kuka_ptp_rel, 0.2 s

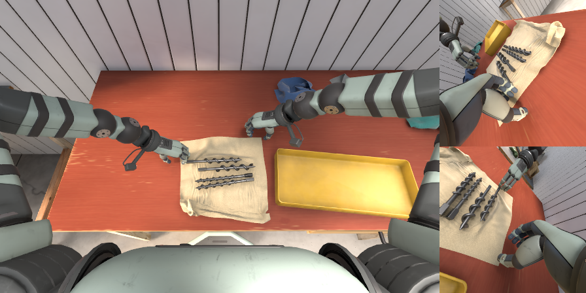R joints 112 36 34 104 8 -12 -93, 476 -126 918, 0 -1 -100, 31 95 -1, 35, tips 13 16 104, 17 63 105, 3 63 105, -11 63 102. L joints 107 39 28 108 3 -15 -113, 406 147 868, 0 -1 -100, -3 100 -1, 35, tips 13 -15 104, 18 -63 105, 4 -63 105, -10 -63 102. Torso joints 801. Base. Head 0 62. Camera 119 0 1515, 47 0 -88, 0 -100 0

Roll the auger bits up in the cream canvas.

R: PTP_REL {A1 0.18, A2 0.03, A3 0.01, A4 0.11, A5 0.09, A6 -0.04, A7 0.08}
R: GRIP(35.1)
L: PTP_REL {A1 0.05, A2 -0.66, A3 0.29, A4 0.31, A5 -0.07, A6 0.54, A7 0.73}
L: GRIP(35.0)
SET_torso({t1 -1.1})
